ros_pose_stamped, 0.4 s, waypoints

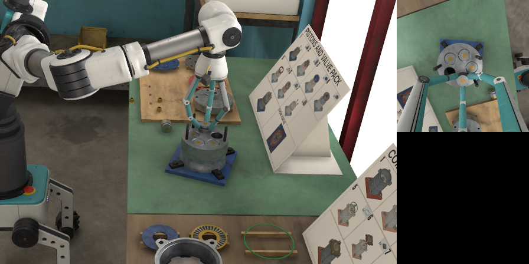R 616 -440 105, 0 0 -100, -66 75 0, 26, tips 0 -19 199, 16 10 199, -17 10 200. Base. Camera 353 -1747 908, 16 83 -53, 99 -13 9
pose: {position: {x: 0.6160, y: -0.4400, z: 0.1050}, orientation: {x: -0.353, y: 0.936, z: 0.000, w: 0.001}}
gripper: {position: 0.0256}
thumb: {thumb_x: 0.0000, thumb_y: -0.0195, thumb_z: 0.1990}
index: {index_x: 0.0160, index_y: 0.0096, index_z: 0.1989}
middle: {middle_x: -0.0169, middle_y: 0.0097, middle_z: 0.1997}
base: {forward: 0.0000, left: 0.0000, turn_left: 0.000}

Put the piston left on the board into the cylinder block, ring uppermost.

pose: {position: {x: 0.6153, y: -0.4400, z: 0.0971}, orientation: {x: -0.353, y: 0.936, z: 0.000, w: 0.000}}
gripper: {position: 0.0128}
thumb: {thumb_x: 0.0000, thumb_y: -0.0205, thumb_z: 0.1989}
index: {index_x: 0.0171, index_y: 0.0097, index_z: 0.1989}
middle: {middle_x: -0.0179, middle_y: 0.0097, middle_z: 0.1997}
base: {forward: 0.0000, left: 0.0002, turn_left: 0.000}
